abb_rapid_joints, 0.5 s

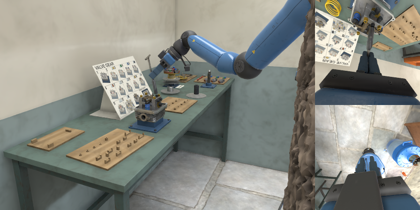R joints 53 -1 111 0 -110 1, 284 -488 96, 0 0 -100, -81 -58 0, 16. L joints -12 35 75 -33 -78 47, 742 195 244, 57 43 -70, -60 80 0, 7. Torso joints 724. Base. Camera -104 1084 484, 65 -70 -30, -74 -68 0
T_ROB_R: MoveAbsJ [53.3,-1.1,111.3,0.1,-110.4,1.0], vmax, fine, tool0;
T_ROB_R: g_MoveTo 15.5;
T_ROB_L: MoveAbsJ [-12.2,34.5,75.0,-33.3,-78.5,46.8], vmax, fine, tool0;
T_ROB_L: g_MoveTo 7.2;
Set_torso [723.7];
Set_base [0.0,0.0,0.0];

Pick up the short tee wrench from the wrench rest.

T_ROB_R: g_MoveTo 15.0;
T_ROB_L: MoveAbsJ [-12.4,33.5,75.4,-33.7,-77.5,47.7], vmax, fine, tool0;
T_ROB_L: g_MoveTo 0.0;
